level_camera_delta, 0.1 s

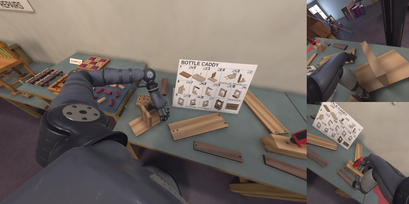R 546 252 10, 0 100 0, 19 0 98, 7, tips 18 31 106, 18 62 107, 7 44 74, -10 41 66, -21 39 60. L 13 510 329, -8 99 -11, -61 4 79, 96, tips 15 18 120, 21 -111 121, 4 -111 122, -12 -113 118, -28 -109 99. Base. Head 40 51. Camera 568, 0 77 63, 100 0 0

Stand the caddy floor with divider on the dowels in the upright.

R501500500t501500500i500500500m500500500r500500500l501500499 L482506499498507499500t500500500i500500500m500500500r500500500 B500500500 E499500
